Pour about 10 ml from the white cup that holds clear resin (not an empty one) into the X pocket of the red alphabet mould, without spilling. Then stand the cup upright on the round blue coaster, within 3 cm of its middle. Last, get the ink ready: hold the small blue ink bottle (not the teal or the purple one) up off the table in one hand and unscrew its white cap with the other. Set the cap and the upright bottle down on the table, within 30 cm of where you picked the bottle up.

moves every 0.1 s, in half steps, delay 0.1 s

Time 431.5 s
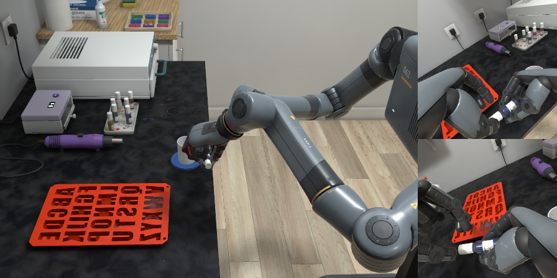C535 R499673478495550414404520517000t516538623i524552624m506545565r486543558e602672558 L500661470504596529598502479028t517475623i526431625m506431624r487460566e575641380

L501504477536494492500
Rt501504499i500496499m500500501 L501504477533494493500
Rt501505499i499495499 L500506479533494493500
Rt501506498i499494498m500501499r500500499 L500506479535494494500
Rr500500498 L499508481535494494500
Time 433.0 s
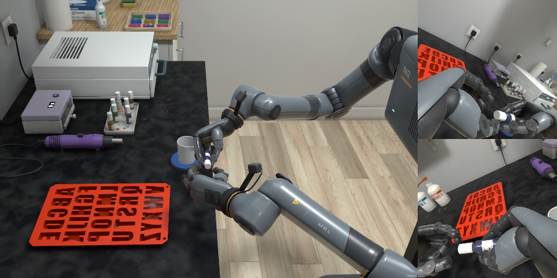C535 R499673478495550414404520517000t516538623i524553625m506544566r487541559e602672558 L500667462502526597600501498029t517476623i526431625m506430624r487460566e604665375

Rt501503499i500498499m500499500 L500514500532494499500
Rm500499501r500500501 L500510500525496499500
Rm500500502 L502508501515498498500
Rr500499502 L502504501506498500500
L501500498502500501500
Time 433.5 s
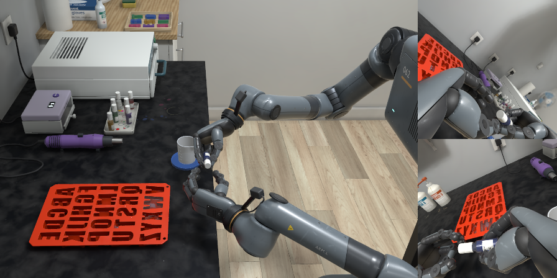C535 R499673478495550414404520517000t516538623i524553624m506544566r487542559e602672558 L500670462497500600600500503029t517476623i526431625m506430624r487460566e610672381

Rt501504499i500496499m500500501
Rt501505499i500495499m500499500 L500500500
Rt501506498i500494498m500500499r500501499
Rm500500498r500501498
Rt501505499i500496499
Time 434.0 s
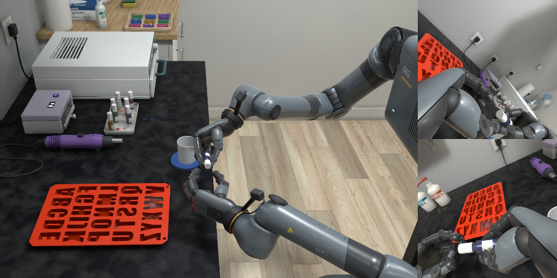C535 R499673478495550414404520517000t516538623i524553625m506544567r487541560e602672558 L500670462497500600600500503029t517476623i526431625m506430624r487460566e610672382

Rt501503499i500498499
Rm500500501r500500501
Rm500500502
Rr500499502 L499498502496500499500
Ri500497499 L500494506492500500500e488482478
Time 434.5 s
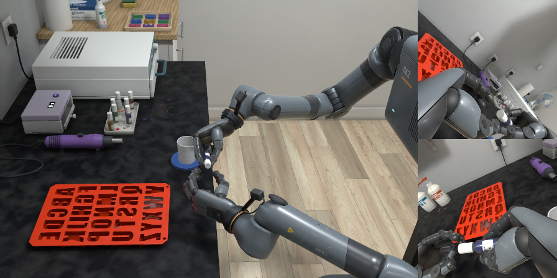C535 R499673478495550414404520517000t516538622i524553624m506544566r487542559e602672558 L500670462497500600600500503029t517476623i526431625m506430624r487460566e610672382

Rt501504499i500496499 L500490513485502500500
Rt501505499i499495499m500500499r500501499 L501486519479502500500
Rr500501498 L499488523481502501500
Rt501506499m500500498 L500494527489500501500
Rt501504499i500497498m500500499 L501500525
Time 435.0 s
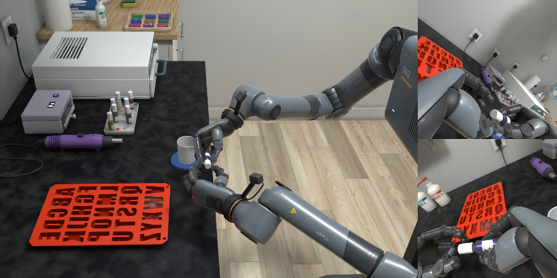C535 R499673478495550414404520517000t516538623i524553625m506544566r487542559e602672558 L500668466498514599600500502029t517476623i526431625m506430624r487460566e605667376

Rt501503499m500500501 L501502519498500499500
Ri500497499r500500501
Rm500500502
Rr500499502 L500500500i500502500
Lt500496501i499506500m500504501
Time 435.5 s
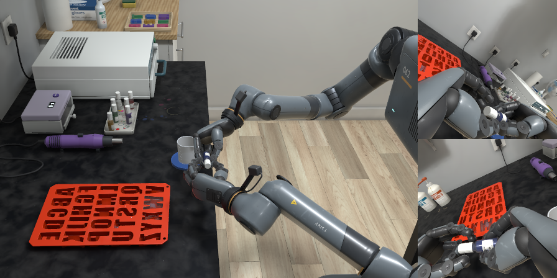C535 R499673478495550414404520517000t516538623i524553625m506544566r487542559e602672558 L500668470498516599600500502029t517476623i526431625m506430624r487460566e604668379

Rt501504499i499496498
Rt501505499i499495498r500500499 Lt500495500i499506500m500505500
Rt502506499i500494498m500500499r500501498 Lt500494500i499506500m500506500
Rm500500498 Lt500494500i499506500m500506500
Rt501505499i500495499 Lt500495500i499506500m500506500
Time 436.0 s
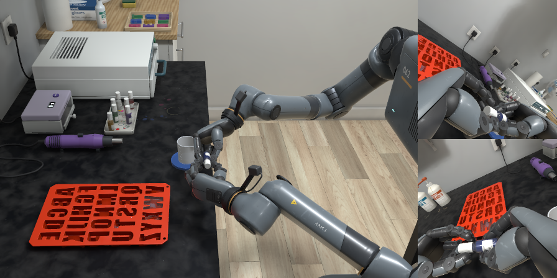C535 R499673478495550414404520517000t516539623i524553624m506544567r487542559e602672558 L500668470498516599600500502015t517470624i525439625m506437625r487460566e604668379

Rt501503499i500497499 Lt500501499i499507499m500506499
Rm500500501r500500501 Li500501499m500506499
Rt501503499m500500502 Lm500505500
Lt500499500m500505501
Lt500497500i500502500m500499500
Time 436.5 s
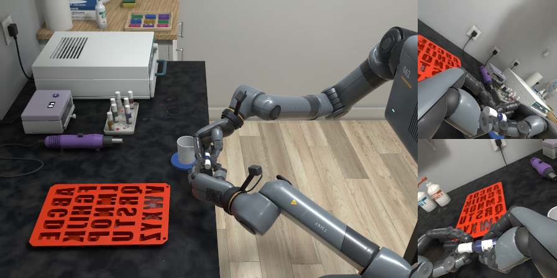C535 R499673478495550414404520517000t516538623i524553625m506544566r487542559e602672558 L500668470498516599600500502011t517471623i524442625m506446625r487460566e604668379

Lt501492498i500505499m500501498r500500499
Lt501491498i500506499m500502498r500500497
Lt500495499i500504499m500502499
Lt500494499i500506498m500503499r500500497
Lt501492498r500500497
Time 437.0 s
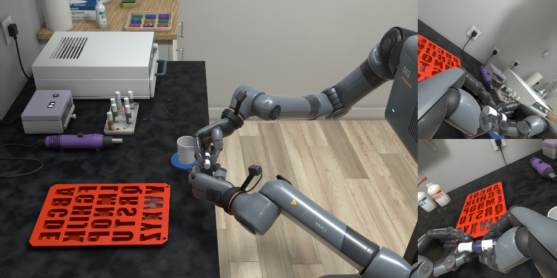C535 R499673478495550414404520517000t516538623i524553625m506544567r487542559e602672558 L500668470498516599600500502008t517469623i524443625m506446624r487460564e604668379

Lt501491498i499506498
Lr500500497
hold
Lr500499497
hold
